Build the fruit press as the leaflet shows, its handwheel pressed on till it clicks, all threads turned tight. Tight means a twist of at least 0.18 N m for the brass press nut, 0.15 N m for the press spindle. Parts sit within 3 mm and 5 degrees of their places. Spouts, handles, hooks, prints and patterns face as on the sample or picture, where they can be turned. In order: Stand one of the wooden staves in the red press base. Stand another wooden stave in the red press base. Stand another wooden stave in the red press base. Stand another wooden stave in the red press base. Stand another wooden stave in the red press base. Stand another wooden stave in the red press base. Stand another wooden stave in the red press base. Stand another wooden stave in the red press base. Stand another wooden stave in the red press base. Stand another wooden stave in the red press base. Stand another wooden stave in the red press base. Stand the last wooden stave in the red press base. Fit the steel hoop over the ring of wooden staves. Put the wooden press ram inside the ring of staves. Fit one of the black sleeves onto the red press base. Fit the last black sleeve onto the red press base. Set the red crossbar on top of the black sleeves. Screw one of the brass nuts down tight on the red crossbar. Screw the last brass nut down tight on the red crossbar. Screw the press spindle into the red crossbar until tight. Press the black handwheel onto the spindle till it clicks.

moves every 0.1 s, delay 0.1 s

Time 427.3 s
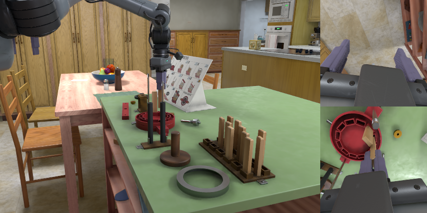C515 R502562533500600500546500589008e437462510 L364525532500600499598500480094e305415496

R500500500
hold
hold
R500504500
R500509501
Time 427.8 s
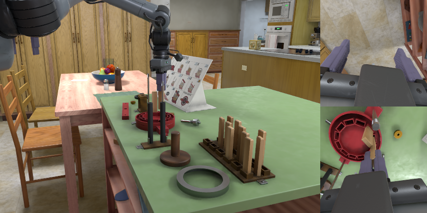C515 R502563533500600500546500589008e437463510 L365525532500600499598500480094e305415496

R500512501
R500512500500499500500
R500512500
R500510500
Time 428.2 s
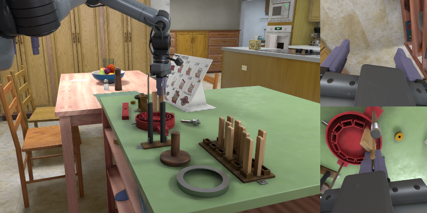C515 R502568533500600500545500589008e438465511 L365525532500600499598500480094e305415496

R500505500
hold
hold
R500500500500500500510
hold
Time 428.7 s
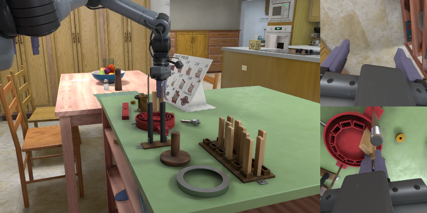C515 R502570533500600500545500589008e438467512 L365525532500600499598500480094e305415496

hold
hold
R500499500
R500493500
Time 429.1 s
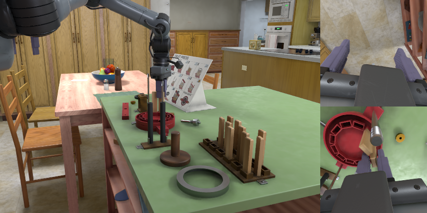C515 R502570534500600500545500589018e438467512 L365525532500600499598500480094e305415496

R500485499
R502474498500501500500
R505467494500502500503e500477492
R514470482500506500500
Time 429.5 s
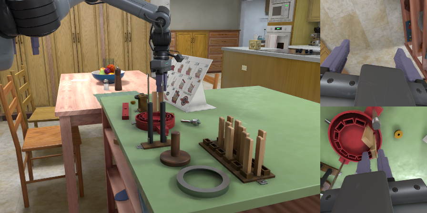C515 R502562533500600500546500589018e438463511 L364525532500600499598500480094e305415496

R522478470500510500500
R527489462499512500500
R530496459499513500500
R532500457500513500500
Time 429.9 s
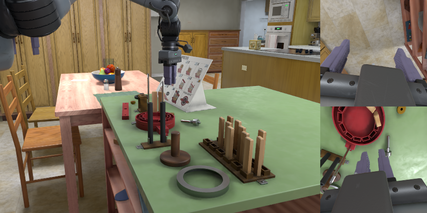C515 R512554519500600500559500581021e442456507 L365525532500600499598500480094e305415496

R532502457500513500500
R532503458500513500500
R532502458500513500500
R531502457500513500500
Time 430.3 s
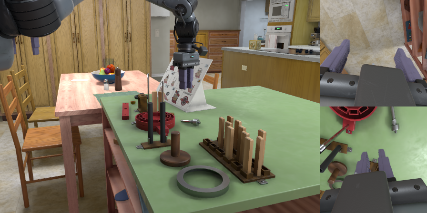C515 R526554500500600500574500567021e455455502 L364525532500600499598500480094e305415496

R531502457500514500500
R532503458500514500500
R532504458500513500500
R531505458500513499500
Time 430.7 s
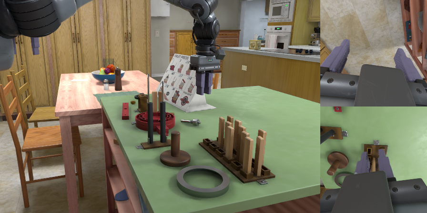C515 R540555481499600500586500551021e470456493 L365525532500600499598500480094e305415496

R531507458499513499500
R529511462500512500500
R525514467500510500500
R516515478500507500500
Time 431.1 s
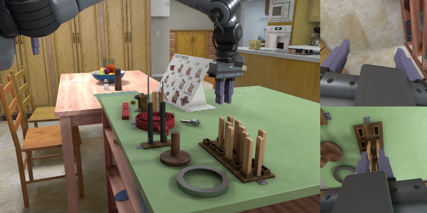C515 R553559464500600500594500533021e484459481 L365525532500600499598500480094e305415496

R508513489500504499500
R503508496
hold
hold
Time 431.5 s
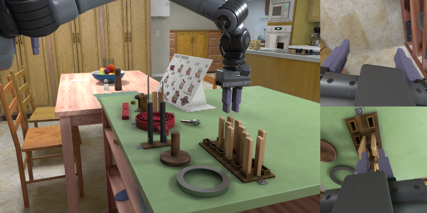C515 R556564459500600500596500529021e489463476 L364525532500600499598500480094e305415496

hold
R501504498
R501509496500499500500
R501516496
R501521497
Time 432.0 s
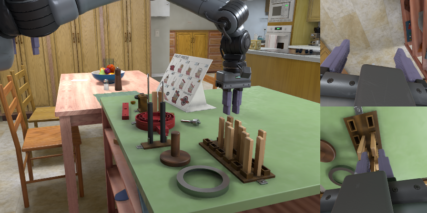C515 R557566458500600500596500529021e490464476 L365525532500600499598500480094e305415496

R500519499
R500513500
R500506500
hold
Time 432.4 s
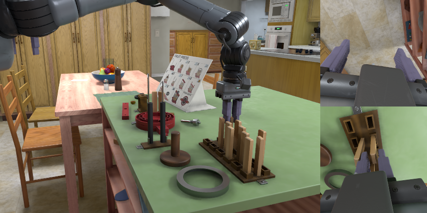C515 R557573458500600500596500529021e492468475 L364525532500600499598500480094e305415496

R500500500
R500500501500500500479
hold
R500500500
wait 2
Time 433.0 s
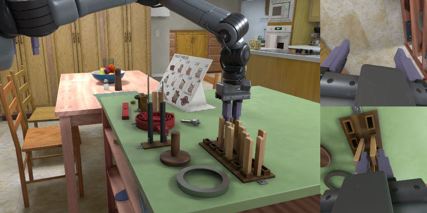C515 R557574458500600500596500529016e492469475 L365525532500600499598500480094e305415496

hold
R500499500
R500493500
R500486500
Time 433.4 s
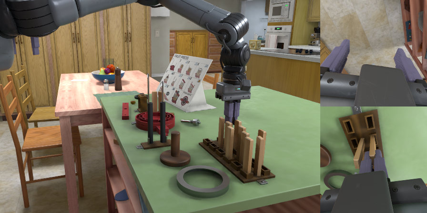C515 R557574457500600500596500529008e492469475 L364525532500600499598500480094e305415496

R500478500
R500472500
R500467500
R498467503
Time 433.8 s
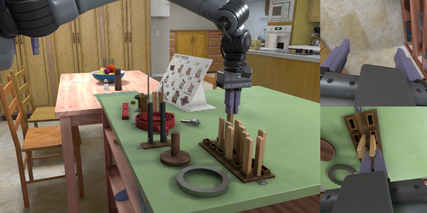C515 R557563457501600500596499529008e490463476 L364525532500600499598500480094e305415496

R491474514500498501500
R483481525500497501500
R475485534500496500500
R472486539500496500500
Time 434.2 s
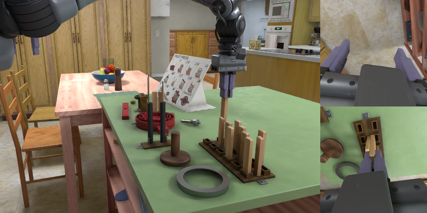C515 R552552465500600500595500532008e484456479 L365525532500600499598500480094e305415496

R471486541500495500500
R471486541500495500500
R470487542500495501500
R470487542500496501500
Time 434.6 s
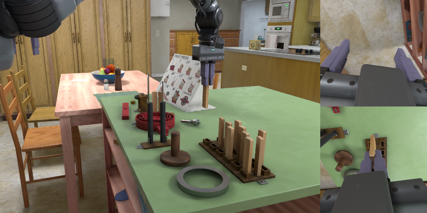C515 R539546483500600500592499539008e470450490 L365525532500600499598500480094e305415496

R471487541500496500500
R470487542500495500500
R470487542500495500500
R471488542500495500500
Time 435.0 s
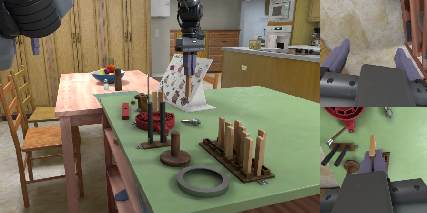C515 R526540502500600500589500545008e456446496 L364525532500600499598500480094e305415496

R471490542500495501500
R471493541500496501500
R474501537500496500500
R478512531500497500500
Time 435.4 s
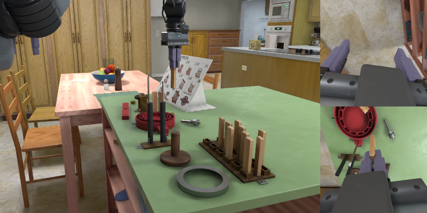C515 R513537520500600500586500551008e445444499 L365525532500600499598500480094e305415496

R487527519500498500500
R495539508
R498545502
R499544500
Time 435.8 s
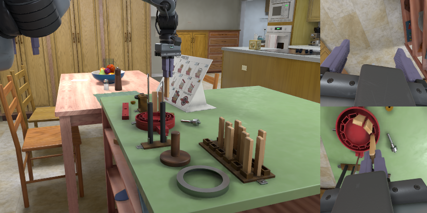C515 R508550527500600499584501554008e442450504 L365525532500600499598500480094e305415496

R500533499
R501520500
R501509500
hold
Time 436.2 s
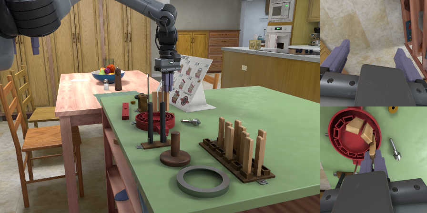C515 R508563527500600500584500554008e443458507 L365525532500600499598500480094e305415496

hold
hold
R500504500501499500500
R500508501502499500500
R500512500
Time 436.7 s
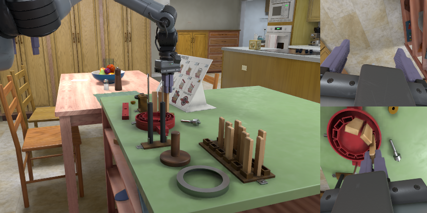C515 R508564527500600501584500554008e444459508 L365525532500600499598500480094e305415496

R500513500
R500512500
R500509500
R500505500
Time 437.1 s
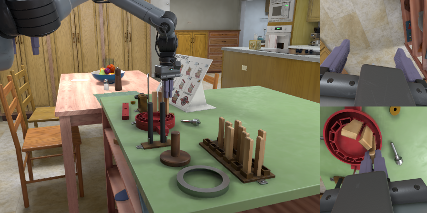C515 R508569527500600501584499554008e445462509 L364525532500600499598500480094e305415496

hold
hold
R500502500500500500510
hold
hold
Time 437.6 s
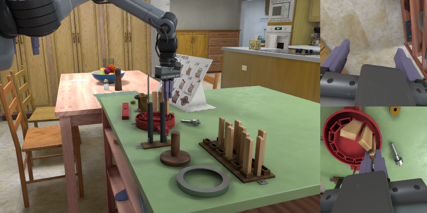C515 R508569527500600501584500554008e445463509 L365525532500600499598500480094e305415496

hold
R500500500
R500493500
R500485499500500500509
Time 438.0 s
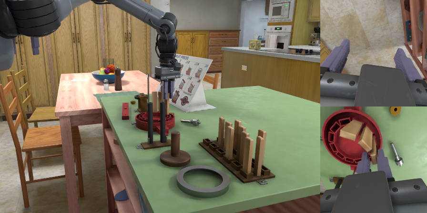C515 R508569527500600501584500554018e445463509 L364525532500600499598500480094e305415496

R503476496500501500500
R507471489500502500500
R514476475500504500500
R522485463500506500500
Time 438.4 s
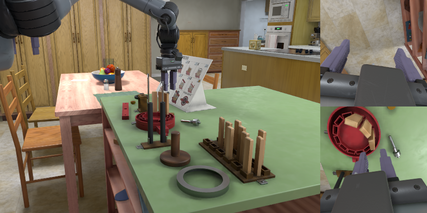C515 R510559524500600502585499553027e444457507 L365525532500600499598500480094e305415496

R525492456500507500500
R527495454499508500500
R527496454499508500500
R527496453500508500500
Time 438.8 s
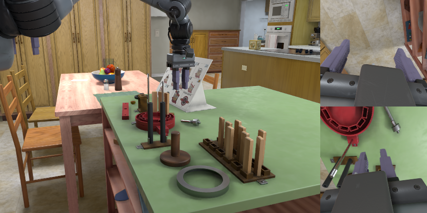C515 R521555504500600501590499543027e451454503 L364525532500600499598500480094e305415496

R527496454500508500500
R527497454499508500500
R527498454499507500500
R527500453500507500500
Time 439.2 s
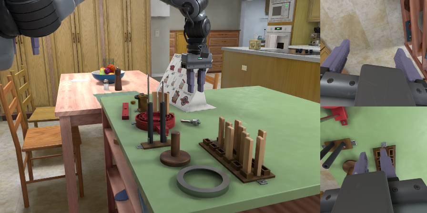C515 R533554484500600500595500531027e464453496 L365525532500600499598500480094e305415496

R527503453500508500500
R526507455500508500500
R524513460500507500500
R520519466499506500500
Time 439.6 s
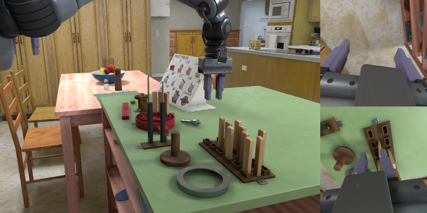C515 R545556464500600501598500520027e478455486 L365525532500600499598500480094e305415496

R512520479
R505516491
R501509498
R500503500500501500500
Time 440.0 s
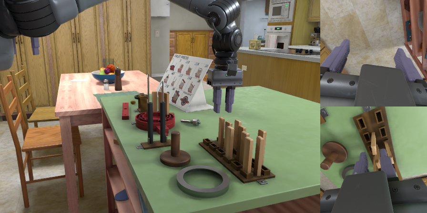C515 R549564456500600500599500517027e486460480 L364525532500600499598500480094e305415496

hold
hold
R500504500500501500500
R500510500
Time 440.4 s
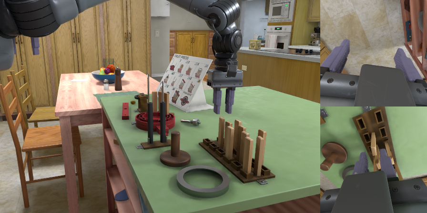C515 R549564456500600500599500515027e486461480 L365525532500600499598500480094e305415496

R500517500500501499500
R500521500500501499500
R499519500500501500500
R500513500
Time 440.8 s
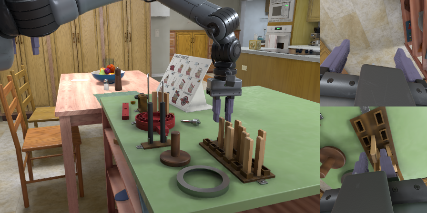C515 R549572456500600500599500514027e487464480 L364525532500600499598500480094e305415496

hold
R500501500
R500500500500500500473
hold
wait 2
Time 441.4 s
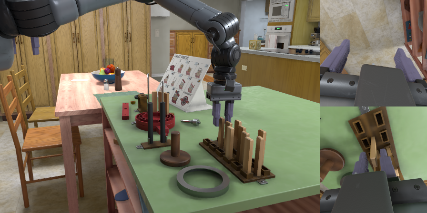C515 R549574456500600500599500513027e488466480 L365525532500600499598500480094e305415496

hold
hold
R500499500
R500493500
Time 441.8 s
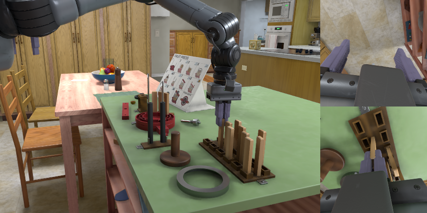C515 R549574456500600500599500513008e488466480 L365525532500600499598500480094e305415496

R500485501
R499472503
R496462507
R488462519
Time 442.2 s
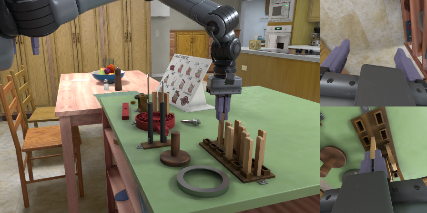C515 R549567456500600500599500513008e486462480 L364525532500600499598500480094e305415496

R481467531500501500500
R477474539500502501500
R475479541500502501500
R474482543500502500500
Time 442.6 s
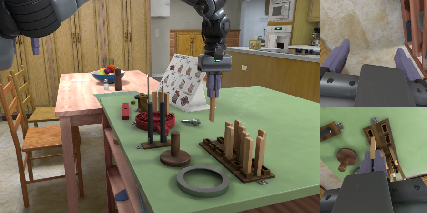C515 R542552468500600500599500512008e475452486 L364525532500600499598500480094e305415496

R473484544
R473484544500502500500
R473484544
R474484543500502501500
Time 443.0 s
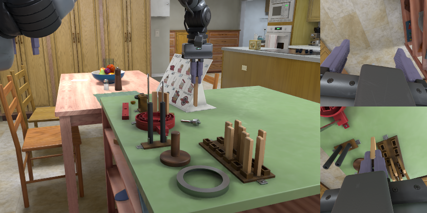C515 R530545487501600500600499509008e460445493 L365525532500600499598500480094e305415496

R474485543
R473486544500501500500
R473489544500502500500
R476498540500502500500
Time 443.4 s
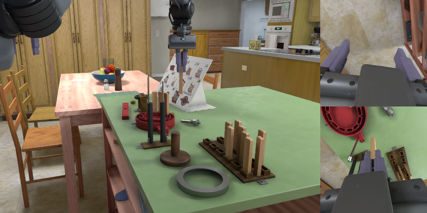C515 R518538507500600500600500507008e448441496 L365525532500600499598500480094e305415496

R480509533
R487525520
R495538509
R499545502
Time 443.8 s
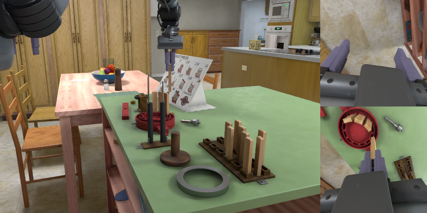C515 R510542521500600499600500505008e442443500 L364525532500600499598500480094e305415496

R500545500
R500534500
R500521500
R500509500
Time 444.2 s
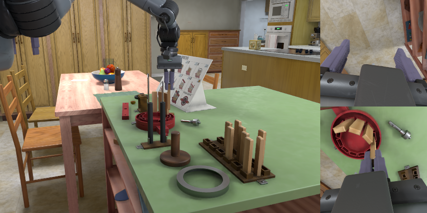C515 R509560521500600500600500505008e445453505 L364525532500600499598500480094e305415496

hold
R500500500
R501500500500501500500
hold
hold
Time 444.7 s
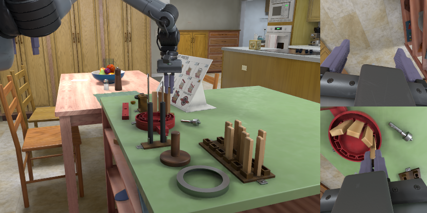C515 R510563521500600500600500504008e446455505 L364525532500600499598500480094e305415496

R499504500500499500500
R499508500
R499512500
R500513500
